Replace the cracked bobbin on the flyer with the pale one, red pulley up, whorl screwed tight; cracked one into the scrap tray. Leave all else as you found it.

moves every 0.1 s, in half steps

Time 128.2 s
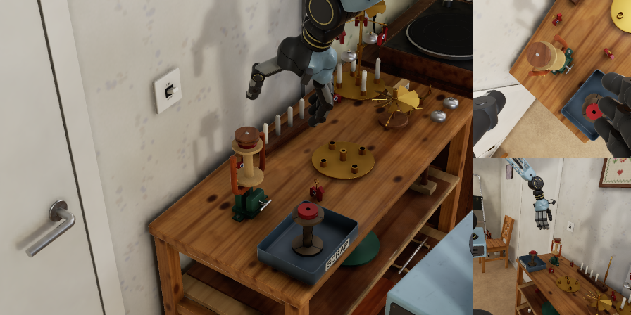C537 R517719595469591528594533498109t500433676i530565679m500566678r470566678e610592509

hold
hold
hold
hold
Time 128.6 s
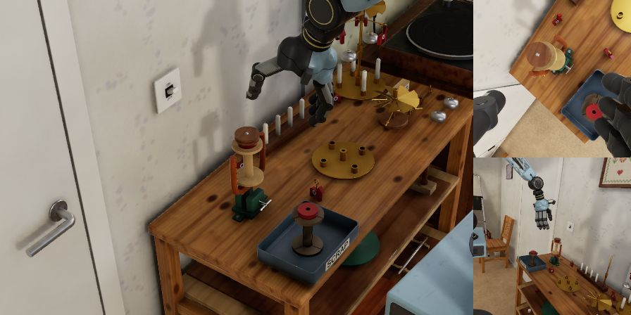C537 R517719595469591528594533498109t500433676i530565679m500566678r470566678e610592509

done
